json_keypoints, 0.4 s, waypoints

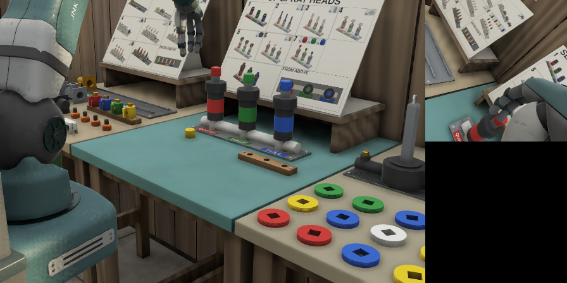R 676 184 230, 1 1 -100, 97 25 1, 51, tips 15 14 124, 24 80 125, 6 80 125. Base. Camera -337 -580 413, 78 53 -32, 57 -82 1
{"arm": {"points": [674.7, 183.0, 350.1, 641.4, 175.2, 229.7, 709.9, 193.2, 230.4], "thumb": [15.4, 13.8, 123.9], "index": [23.8, 79.7, 125.1], "middle": [6.2, 79.6, 125.0]}, "base": [0.0, 0.0, 0.000]}

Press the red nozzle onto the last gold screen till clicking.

{"arm": {"points": [642.5, 191.4, 354.9, 609.0, 181.3, 234.9, 676.6, 201.7, 235.0], "thumb": [15.4, 13.8, 123.8], "index": [24.1, 80.3, 125.2], "middle": [6.2, 80.1, 125.0]}}
